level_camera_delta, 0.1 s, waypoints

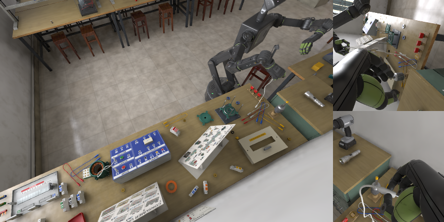R 732 814 750, 38 88 27, 70 -8 -71, 0, tips 18 36 106, 19 57 107, 7 45 63, -10 43 56, -22 41 51. L 1104 870 1046, 5 81 -58, 100 1 9, 25, tips 15 -27 124, 21 -67 125, 4 -67 125, -13 -67 122, -28 -70 109. Base. Camera 2018, -4 86 51, 100 4 0

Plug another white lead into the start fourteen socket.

R523439518508517489500t501509495i502490495m500500500r500499500l501499501 L500501501498500499500t500500500i501500500m500499500r500500500l500500500 B500501500
